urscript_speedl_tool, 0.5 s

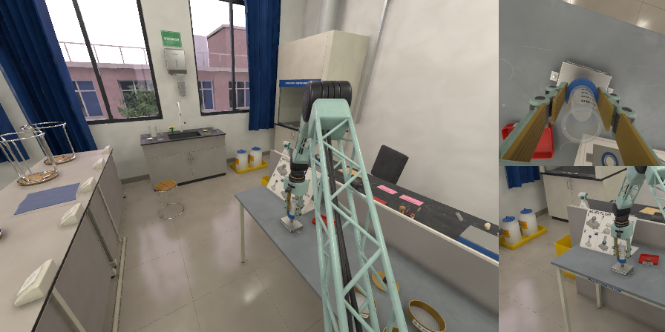R 267 731 899, 0 100 0, -60 0 80, 57. Camera 829, 0 41 91, 100 0 0

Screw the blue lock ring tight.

speedl(in_tool([0.000, -0.001, 0.001, 0.00, 0.00, 1.55]), a=5)
rq_move(193)
